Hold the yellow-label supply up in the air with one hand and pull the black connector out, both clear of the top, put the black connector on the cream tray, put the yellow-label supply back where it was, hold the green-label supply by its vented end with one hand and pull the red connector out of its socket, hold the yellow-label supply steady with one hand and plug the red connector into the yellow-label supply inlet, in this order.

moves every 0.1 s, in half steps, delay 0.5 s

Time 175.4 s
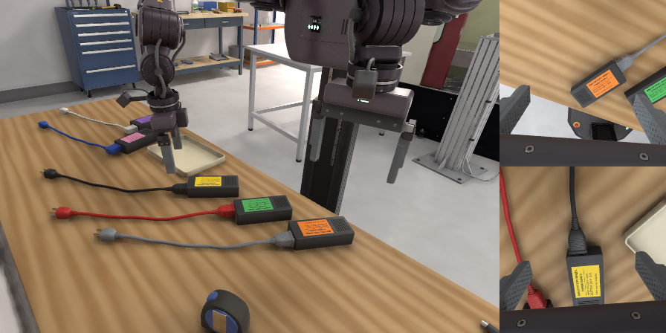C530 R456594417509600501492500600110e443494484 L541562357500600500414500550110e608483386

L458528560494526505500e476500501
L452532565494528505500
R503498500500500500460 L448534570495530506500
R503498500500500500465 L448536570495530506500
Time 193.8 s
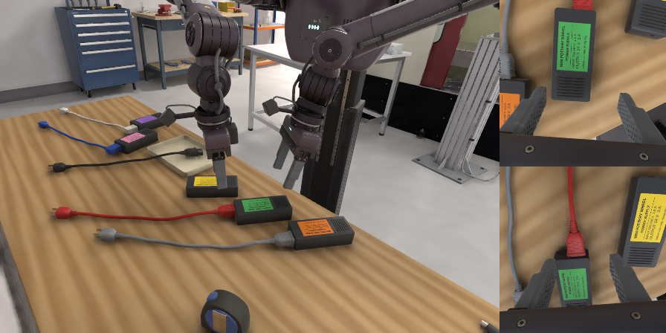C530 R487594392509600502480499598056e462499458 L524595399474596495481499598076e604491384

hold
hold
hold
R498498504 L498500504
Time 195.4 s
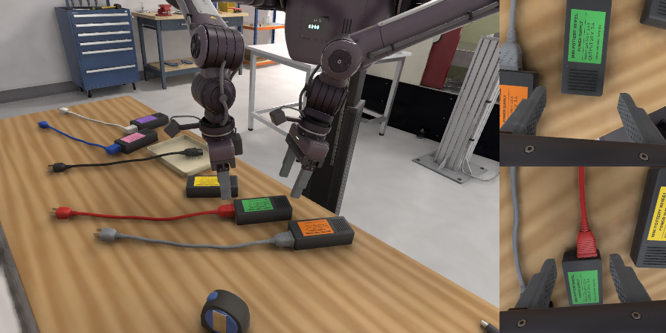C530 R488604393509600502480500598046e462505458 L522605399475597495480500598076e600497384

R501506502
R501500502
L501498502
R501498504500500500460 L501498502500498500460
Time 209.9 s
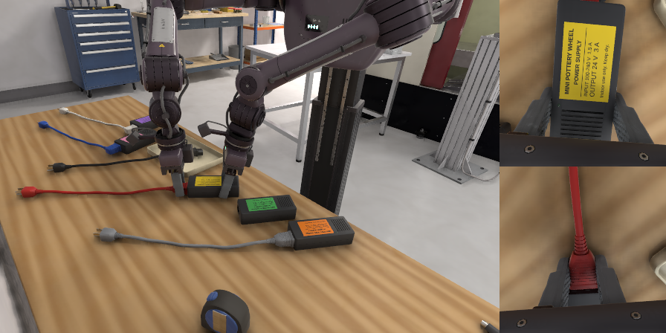C530 R458616415509600500492501600025e445510479 L485617419474597499493500600058e562509399

R504498502500500500500 L500498500
R497498502 L506498501500500500500
L506498501
hold
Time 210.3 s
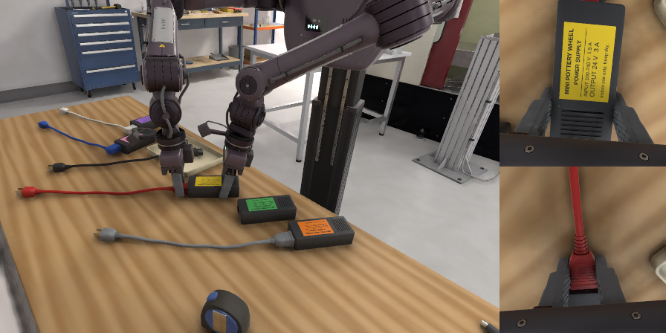C530 R458617415509600500491500600025e445510479 L485617419474597498493500600058e563509399

R497498502
hold
R497498502500500503521 L508498501500500500518
L507498500
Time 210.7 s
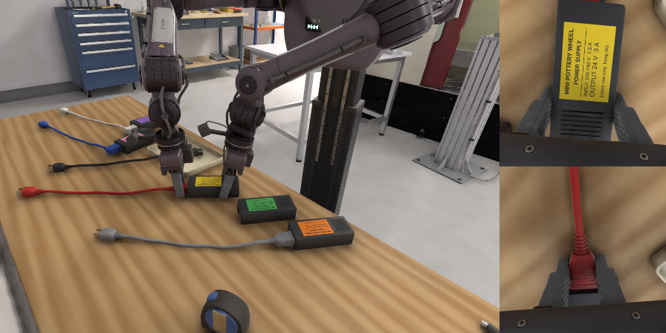C530 R458617415509600500491500600025e445510479 L485617419474597498493500600058e563509399

R498498501500500500500 L506498501
L504498499
R504498502
R506496501 L501496502
R503488500500500500540 L504490502500500500514
R500468500500500500540e499480498 L508470501e505480496
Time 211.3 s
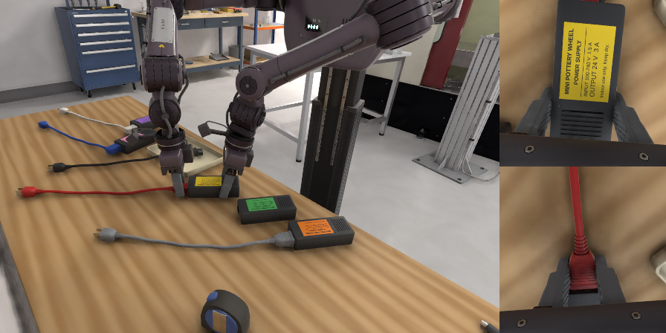C530 R458617415509600500492500600025e445510479 L485617419474597498493500600070e563509398

R498448501500500500530 L516450501e510466490
R496428501 L522428503
R494412502 L527414502
R494402502 L527408502e529444485
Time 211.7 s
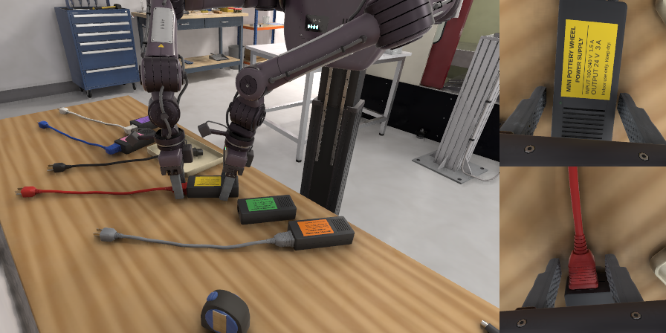C530 R458616415509600500491500600053e445509479 L485616419474597498493500600082e563509398

R494406502 L527410502e531440488
R496428501 L521430501
R498454501e505476496 L514456502
R500478500e507478492 L507478502
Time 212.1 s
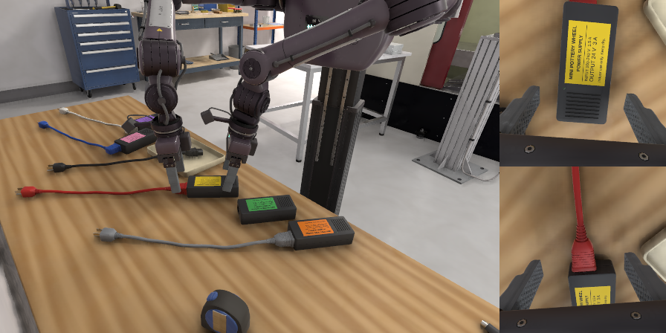C530 R457604415509600500491501600087e443501482 L488604419474597498493500600090e568499395

Re505492491
hold
hold
hold
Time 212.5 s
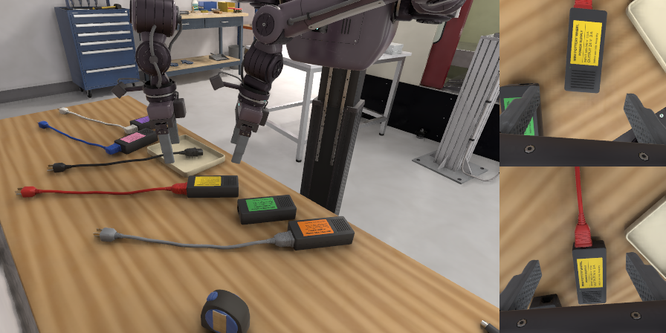C530 R455585415509600500492501600090e442493485 L493586419474597498493500600090e573489393

hold
hold
hold
hold
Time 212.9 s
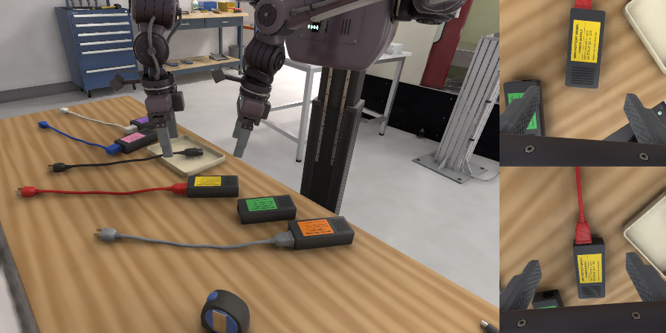C530 R455584415509600500491500600090e443492485 L493585419474597498493500600090e574489393

hold
hold
hold
hold
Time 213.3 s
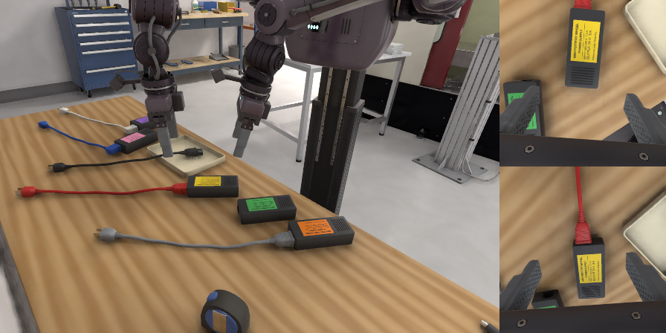C530 R455584415509600500491500600090e443492485 L493585419474597498493500600090e574489393

hold
hold
hold
hold
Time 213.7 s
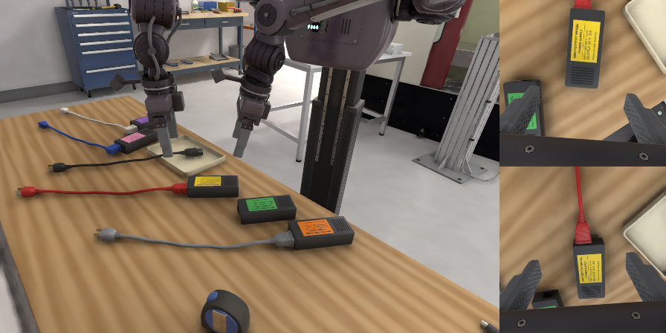C530 R455584415509600500491500600090e443492485 L493585419474597498493500600090e574489393

done
